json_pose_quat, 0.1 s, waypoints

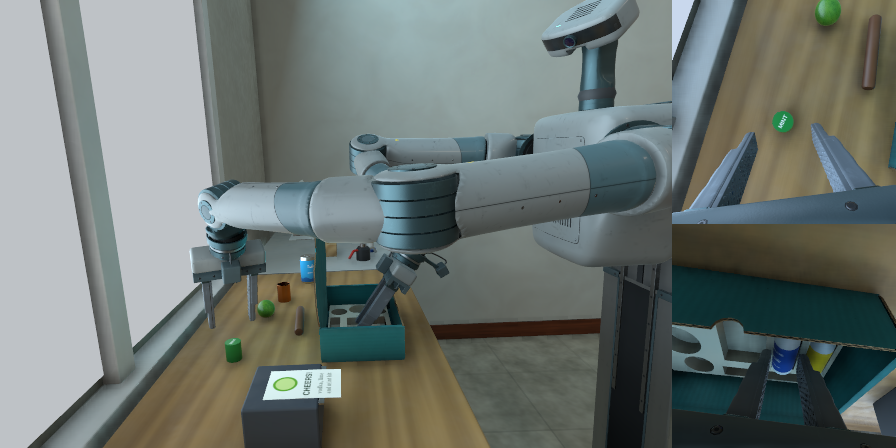R 545 12 864, 57 3 -82, 0 100 3, 32. L 810 93 927, 14 -35 -93, -93 -38 0, 67. Base. Camera 571 852 1248, 3 -98 -18, -100 -2 -5
{"right": {"position": [0.545, 0.012, 0.864], "rotation": [0.300, 0.005, 0.954, 0.015], "gripper": 0.032}, "left": {"position": [0.810, 0.093, 0.927], "rotation": [0.108, 0.814, -0.548, 0.160], "gripper": 0.067}, "base": [0.000, 0.000, 0.000]}

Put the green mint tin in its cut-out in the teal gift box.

{"right": {"position": [0.531, 0.006, 0.910], "rotation": [0.302, 0.008, 0.953, 0.023]}, "left": {"position": [0.816, 0.079, 0.889], "rotation": [0.107, 0.814, -0.548, 0.159]}, "base": [0.000, -0.001, 0.001]}
